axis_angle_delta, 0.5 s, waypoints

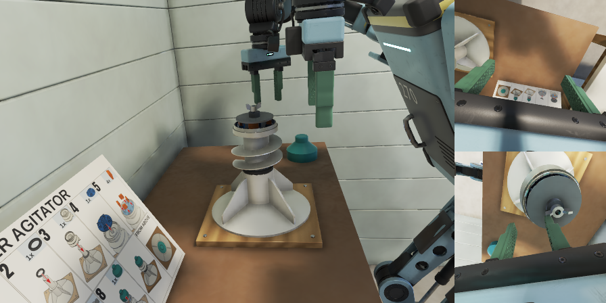R 429 -88 321, 0 0 -100, 88 47 0, 46. L 341 265 380, 0 0 -100, 0 100 0, 110. Base. Camera 394 762 507, 17 -92 -36, -99 -14 -9

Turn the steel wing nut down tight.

right position: 0.9 3.3 -0.1; rotation: -0.01 0.02 1.00 15.0; gripper: 4.6
left position: 0.0 0.0 0.0
base: 0.0 0.0 0.0
